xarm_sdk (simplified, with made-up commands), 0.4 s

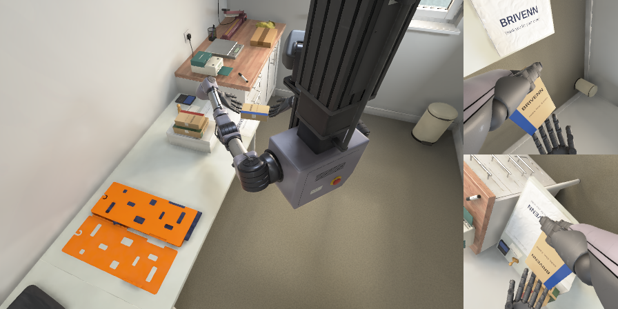R 542 -162 361, 75 66 10, 27 -16 -95, 30, tips 55 104 74, 30 143 97, 5 154 102, -20 145 97, -44 122 85. L 632 -47 361, -45 -89 10, -22 23 95, 28, tips 56 -104 75, 30 -140 102, 5 -153 102, -20 -144 98, -44 -120 88. Base. Camera -415 503 1259, 59 -26 -76, -45 -89 -4
right.set_servo_cartesian([542.2, -162.0, 361.4, -84.1, -17.2, -50.3])
right.set_gripper_position(263)
right.move_thumb(55.3, 103.7, 74.1)
right.move_index(30.3, 143.0, 96.9)
right.move_middle(5.0, 153.9, 101.5)
right.move_ring(-20.1, 145.0, 97.1)
right.move_little(-44.2, 121.8, 85.4)
left.set_servo_cartesian([632.4, -46.5, 360.9, 83.7, -17.5, -25.0])
left.set_gripper_position(246)
left.move_thumb(55.6, -103.5, 74.8)
left.move_index(29.8, -139.6, 101.6)
left.move_middle(5.0, -153.0, 102.4)
left.move_ring(-20.1, -144.2, 97.7)
left.move_little(-43.8, -120.2, 88.0)
base.move(0.0, 0.0, 0.0)

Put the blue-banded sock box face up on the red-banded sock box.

right.set_servo_cartesian([544.1, -159.5, 364.1, -82.4, -17.0, -50.7])
right.set_gripper_position(241)
right.move_index(30.4, 142.9, 97.4)
right.move_middle(5.0, 149.8, 105.6)
right.move_ring(-20.1, 140.7, 101.8)
right.move_little(-44.1, 122.3, 84.9)
left.set_servo_cartesian([631.0, -50.0, 362.7, 82.1, -17.2, -24.8])
left.set_gripper_position(234)
left.move_thumb(55.0, -104.0, 74.8)
left.move_index(29.6, -142.2, 98.1)
left.move_middle(5.0, -148.9, 107.8)
left.move_ring(-19.2, -139.6, 102.7)
left.move_little(-44.1, -121.6, 85.6)
base.move(6.3, 13.6, -0.2)
